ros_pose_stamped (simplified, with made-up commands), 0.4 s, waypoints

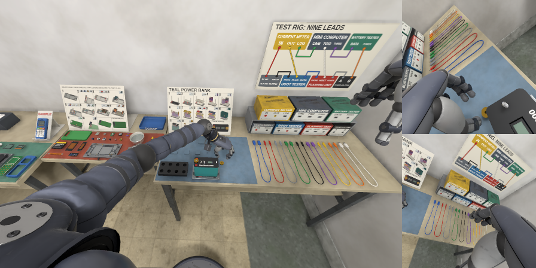R 444 -192 560, 0 0 -100, 100 0 0, 96, tips 15 -12 123, 21 106 124, 4 106 125, -13 107 122, -28 104 102. L 624 85 75, 0 0 -100, -30 95 0, 34, tips 15 -22 125, 24 -71 125, 7 -72 125, -10 -41 66, -22 -39 60. Base. Camera 126 28 740, 66 24 -71, 34 -94 0
right_pose: {position: {x: 0.4440, y: -0.1924, z: 0.5599}, orientation: {x: 0.707, y: 0.707, z: 0.000, w: 0.000}}
right_gripper: {position: 0.0960}
right_thumb: {thumb_x: 0.0149, thumb_y: -0.0120, thumb_z: 0.1231}
right_index: {index_x: 0.0211, index_y: 0.1057, index_z: 0.1242}
right_middle: {middle_x: 0.0039, middle_y: 0.1062, middle_z: 0.1253}
right_ring: {ring_x: -0.0126, ring_y: 0.1067, ring_z: 0.1216}
right_little: {little_x: -0.0282, little_y: 0.1044, little_z: 0.1022}
left_pose: {position: {x: 0.6244, y: 0.0854, z: 0.0752}, orientation: {x: 0.153, y: -0.988, z: 0.000, w: 0.001}}
left_gripper: {position: 0.0340}
left_thumb: {thumb_x: 0.0150, thumb_y: -0.0224, thumb_z: 0.1245}
left_index: {index_x: 0.0240, index_y: -0.0711, index_z: 0.1254}
left_middle: {middle_x: 0.0066, middle_y: -0.0715, middle_z: 0.1252}
left_ring: {ring_x: -0.0101, ring_y: -0.0405, ring_z: 0.0659}
left_little: {little_x: -0.0216, little_y: -0.0389, little_z: 0.0598}
base: {forward: 0.0000, left: 0.0000, turn_left: 0.000}

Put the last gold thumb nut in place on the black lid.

right_pose: {position: {x: 0.4442, y: -0.1925, z: 0.5599}, orientation: {x: 0.707, y: 0.707, z: 0.000, w: 0.000}}
left_pose: {position: {x: 0.6251, y: 0.0849, z: 0.0158}, orientation: {x: 0.153, y: -0.988, z: 0.000, w: -0.001}}
left_gripper: {position: 0.0339}
left_thumb: {thumb_x: 0.0152, thumb_y: -0.0223, thumb_z: 0.1245}
left_index: {index_x: 0.0239, index_y: -0.0711, index_z: 0.1254}
left_middle: {middle_x: 0.0066, middle_y: -0.0716, middle_z: 0.1252}
left_little: {little_x: -0.0214, little_y: -0.0388, little_z: 0.0599}
base: {forward: 0.0001, left: 0.0001, turn_left: 0.000}
